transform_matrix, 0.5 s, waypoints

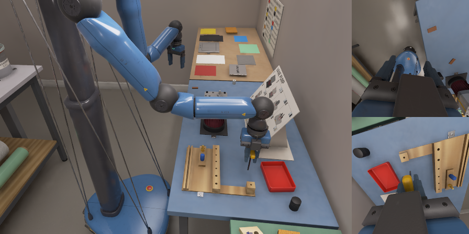R 606 -210 964, -2 -1 -100, -100 5 2, 19. L 239 516 1003, 0 0 -100, 88 -47 0, 77. Base. Camera 430 -914 1650, -12 80 -59, 99 12 -3
right matrix: -0.052 -0.999 -0.016 0.606 -0.999 0.052 -0.011 -0.210 0.012 0.015 -1.000 0.964; gripper: 0.019
left matrix: 0.470 0.883 -0.001 0.239 0.883 -0.470 -0.003 0.516 -0.003 0.001 -1.000 1.003; gripper: 0.077
base: 0.000 0.000 0.000

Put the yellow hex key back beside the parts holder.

right matrix: -0.010 -1.000 -0.010 0.616 -1.000 0.011 -0.017 -0.254 0.017 0.009 -1.000 0.939; gripper: 0.000
left matrix: 0.470 0.883 -0.003 0.239 0.883 -0.470 0.000 0.515 -0.001 -0.002 -1.000 1.003
